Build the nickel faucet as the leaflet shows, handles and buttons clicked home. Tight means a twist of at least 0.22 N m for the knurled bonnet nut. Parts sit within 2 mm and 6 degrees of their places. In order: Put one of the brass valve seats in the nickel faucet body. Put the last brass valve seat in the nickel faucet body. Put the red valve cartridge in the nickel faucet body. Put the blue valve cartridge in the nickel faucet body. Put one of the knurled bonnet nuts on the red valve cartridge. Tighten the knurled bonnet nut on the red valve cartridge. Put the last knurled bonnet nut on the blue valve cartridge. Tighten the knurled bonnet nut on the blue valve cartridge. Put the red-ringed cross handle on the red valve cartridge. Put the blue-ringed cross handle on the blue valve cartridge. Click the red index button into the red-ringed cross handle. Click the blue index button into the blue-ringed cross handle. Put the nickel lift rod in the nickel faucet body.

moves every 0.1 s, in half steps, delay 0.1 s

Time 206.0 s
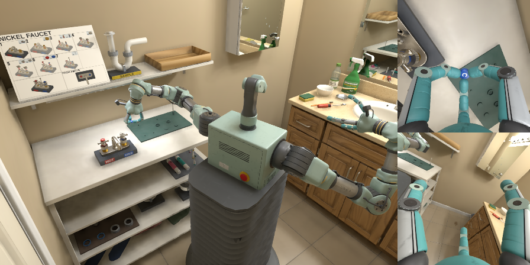C532 R656642509449509585586503551142t500418647i571541647m429541647e671702438 L402686573468593517449468580016t500518632i513493632m487493632e470660603

L490474437501460482500e460462476
L490476438501460482500e464456476
L490478444499462482500e468454476
L493478448499462482500e468458474
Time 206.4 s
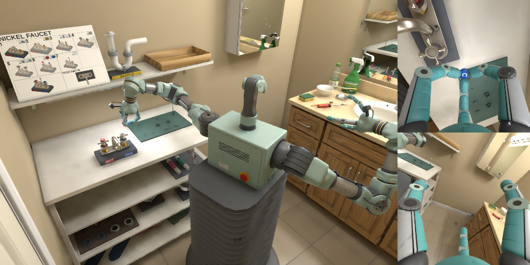C532 R656642509449509585586503551142t500418647i571541647m429541647e671702438 L401681560476597510424475561016t500518633i513493632m487493632e462653598

L493480454499462480500e468468474
L493482460499464478500e468468472
L492488466496464476500e472468474
L492492470495466478500e476470475
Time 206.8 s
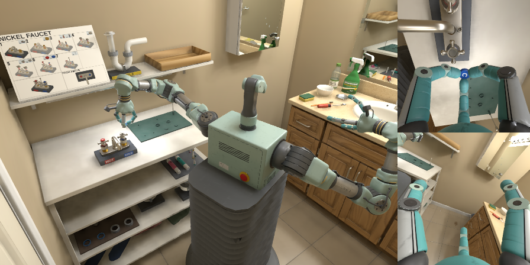C532 R656642509449509585586503551142t500418647i571541647m429541647e671702438 L400678552487599504410487541016t500518633i513493632m487493632e456646593

L494500474495472482500i489509491m511508492e485472481
L497506480497478486500e491478487
L497510488497486490500e496486492
L498510492e500494498
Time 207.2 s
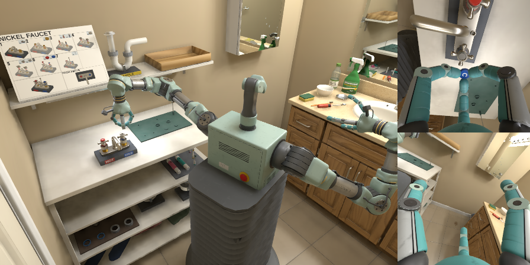C532 R656642509449509585586503551142t500418647i571541647m429541647e671702438 L400678548498600501403497526016t500518633i513493632m487493632e452641589

L500508496500496498500e504494502
L500506498500498500500e504494502
L500504498e504492502
Le504492502
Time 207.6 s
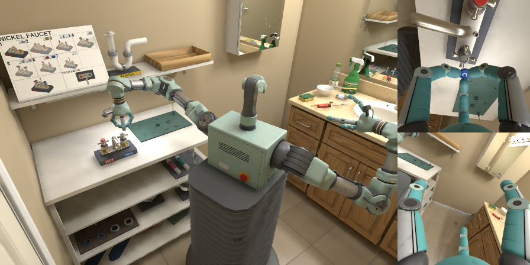C532 R656642509449509585586503551142t500418647i571541647m429541647e671702438 L400680547500600500402500522016t500518633i513493632m487493632e452639588

L500500496
hold
hold
L500498498
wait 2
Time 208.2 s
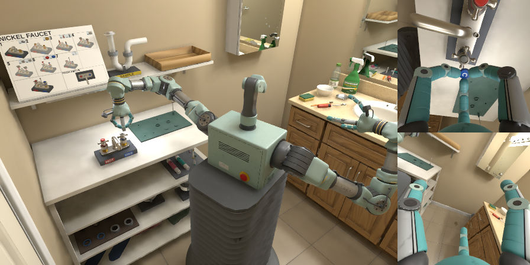C532 R656642509449509585586503551142t500418647i571541647m429541647e671702438 L400681547500600500402500522016t500518633i513493632m487493632e453638589

hold
Lt500489493i489510491m510509492
hold
hold
L493506488504504500500
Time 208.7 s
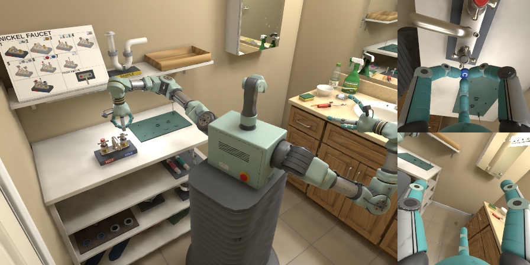C532 R656642509449509585586503551142t500418647i571541647m429541647e671702438 L400681547500600500402500522016t500518633i513493632m487493632e453638589

L487514481508508501500
L485522477508508501500
L489524483
L493520490502502500500
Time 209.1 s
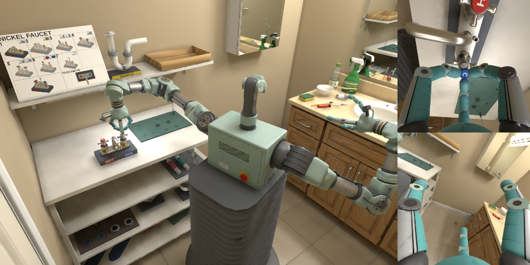C532 R656642509449509585586503551142t500418647i571541647m429541647e671702438 L398684545499600503403498526016t500518633i513493632m487493632e450640587

L498516494
L500510496
hold
hold
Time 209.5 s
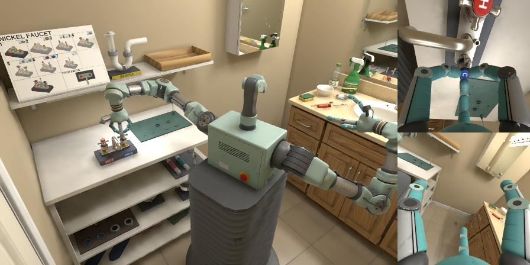C532 R656642509449509585586503551142t500418647i571541647m429541647e671702438 L397687544499600504404498526016t500518633i513493632m487493632e449642586

hold
L498504498t500483487i483513484m516512485
L500510498t500478481i476516474m523516476
L500514498t500477481i476517474m524516476
L500518498
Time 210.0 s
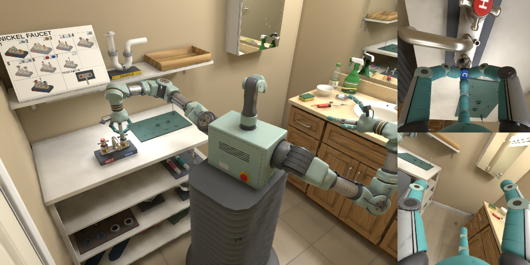C532 R656642509449509585586503551142t500418647i571541647m429541647e671702438 L397687544499600504404498526016t500518633i513493632m487493632e449642586

L498524498t500478481
L500526498t500478483i474514473m526514473
L500528498
L500528498502500496500
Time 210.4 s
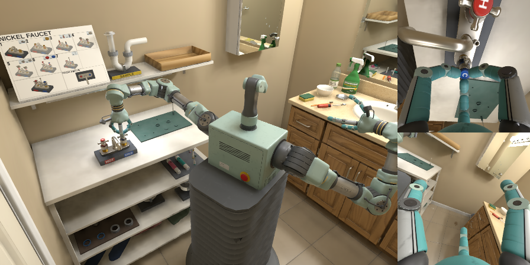C532 R657642509449508585586504551142t500418647i571541647m429541647e671702438 L397687544497600504404497527016t500518632i513493632m487493632e449642587

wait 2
L498520498
L500512498
L500504498
L500498498
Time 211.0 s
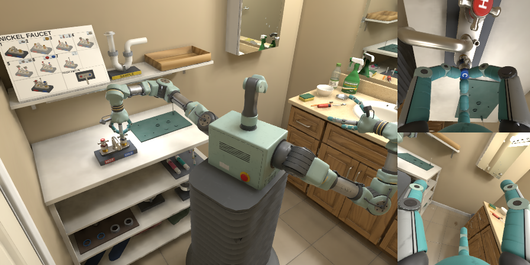C532 R657642509449509585586503551142t500418647i571541647m429541647e671702438 L397687544498600504404497527016t500518632i513493632m487493632e449642586

L500494498
L500492498
hold
hold
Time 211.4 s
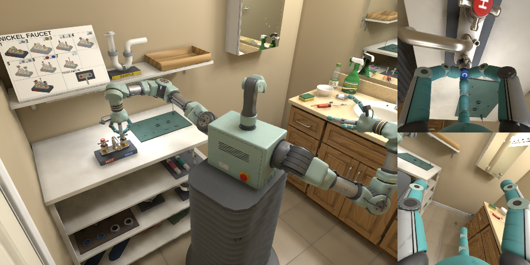C532 R656642509449509585586503551142t500418647i571541647m429541647e671702438 L397687544499600504404498527016t500518632i513493632m487493633e449642586

hold
Lt500488492i485509488m516509488
Lt500500499i499500500m501500500
Lt500502500i501499500m499499500
Lt500503500i503498500m497498500
Lt500504500i504498500m496498500
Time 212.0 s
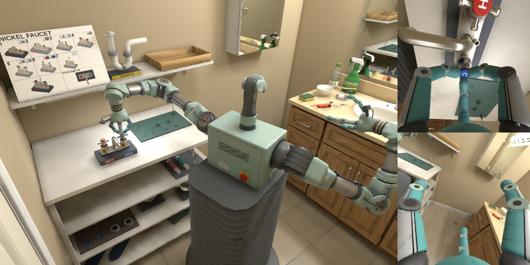C532 R656642509449509585586503551142t500418647i571541647m429541647e671702438 L397687544499600504404498527016t500518633i513493633m487493633e449641586

Lt500506500i507496500m493496500
Lt500504500
hold
hold
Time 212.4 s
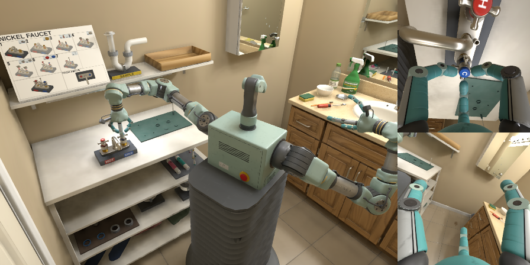C532 R656642509449509585586503551142t500418647i571541647m429541647e671702438 L397686544499600504404498527030t500524633i519489633m481489633e449641586

hold
L502490500500500502500
L504474504500502504500
L511464513503508510500
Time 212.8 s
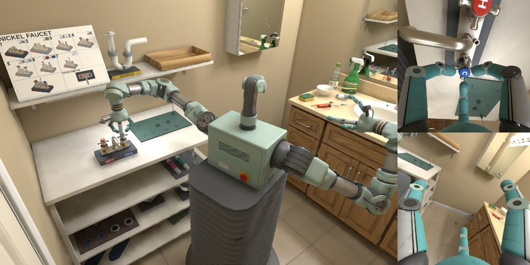C532 R656642509449509585586503551142t500418647i571541647m429541647e671702438 L397686544499600504404498527032t500525633i521488633m479488633e449641586

L524464529505516520500
L537470550508522528500e573486551
L552474569506526532500e596492564
L561480582508526530500e610496565
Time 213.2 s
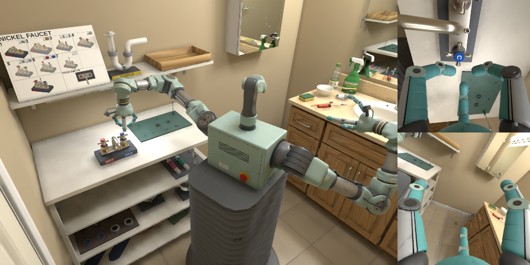C532 R656642509449509585586503551142t500418647i571541647m429541647e671702438 L402680551486599508408484536032t500525633i521488633m479488633e457638591

L568484592509526523500e618494561
L570490598509526517500e619496551
L572492600509526513500e621496542
L573494602509524509500e620498535
